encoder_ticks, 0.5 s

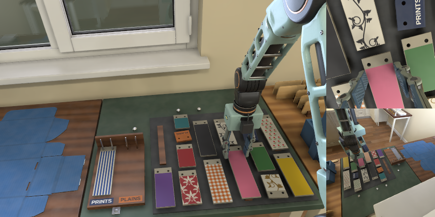R joints 13 32 -5 116 6 31 -3, 446 -129 42, 1 0 -100, -34 -94 -1, 55. Torso joints 302. Camera -15 299 703, 73 -28 -62, -40 -91 -5
2194,2417,1986,3370,2120,2403,2015,55,302

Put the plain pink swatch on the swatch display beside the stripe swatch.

2092,2356,1978,3314,2101,2521,2129,46,302
